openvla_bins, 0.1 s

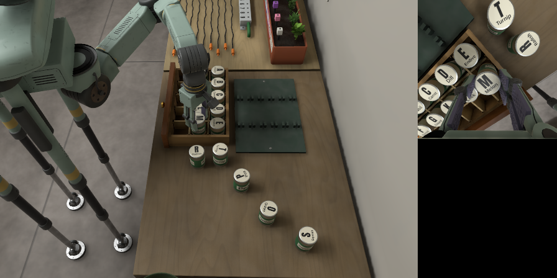R -35 -65 1061, 3 58 81, -69 60 -41, 46. Base. Camera 930, -3 -58 -82

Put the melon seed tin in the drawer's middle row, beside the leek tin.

128 131 132 128 128 128 91 128 128 128
